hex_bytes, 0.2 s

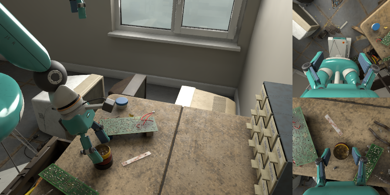R -112 458 461, 42 91 -4, -10 0 -99, 63. L -254 222 927, 0 100 0, 49 0 -87, 96. Camera 512, 1 54 84, 100 -2 0

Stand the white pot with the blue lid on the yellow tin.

86B7B171D800800800580800800800800800800000
